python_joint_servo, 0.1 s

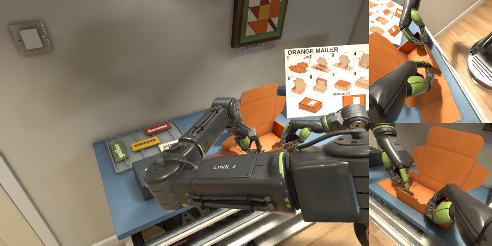R joints 10 42 -40 128 25 -50 51, 385 -67 50, 6 48 -87, 95 23 19, 0, tips 16 42 123, 19 55 125, 4 52 125, -12 48 122, -26 54 110. L joints 57 41 -70 103 81 -67 -32, 416 96 46, -1 13 -99, -6 99 13, 0, tips 32 -78 95, 28 -110 122, 5 -40 64, -10 -38 59, -22 -37 55. Torso joints 381. Base. Camera -55 514 620, 75 -33 -58, -42 -90 -4
right.servo_j([0.178, 0.742, -0.690, 2.241, 0.442, -0.879, 0.889])
right.gripper.move(0.000)
right.move_thumb(0.016, 0.042, 0.123)
right.move_index(0.019, 0.055, 0.125)
right.move_middle(0.004, 0.052, 0.125)
right.move_ring(-0.012, 0.048, 0.122)
right.move_little(-0.026, 0.054, 0.110)
left.servo_j([1.000, 0.710, -1.228, 1.803, 1.412, -1.177, -0.552])
left.gripper.move(0.000)
left.move_thumb(0.032, -0.078, 0.095)
left.move_index(0.028, -0.110, 0.122)
left.move_middle(0.005, -0.040, 0.064)
left.move_ring(-0.010, -0.038, 0.059)
left.move_little(-0.022, -0.037, 0.055)
torso.move(0.381)
base.move(0.000, 0.000, 0.000)

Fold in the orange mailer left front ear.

right.servo_j([0.172, 0.744, -0.694, 2.220, 0.465, -0.858, 0.886])
right.move_thumb(0.017, 0.071, 0.108)
right.move_index(0.020, 0.035, 0.115)
right.move_middle(0.005, 0.044, 0.121)
right.move_ring(-0.012, 0.044, 0.119)
right.move_little(-0.042, 0.054, 0.110)
left.servo_j([1.007, 0.724, -1.214, 1.760, 1.450, -1.186, -0.613])
left.move_index(0.029, -0.111, 0.121)
left.move_little(-0.021, -0.037, 0.055)
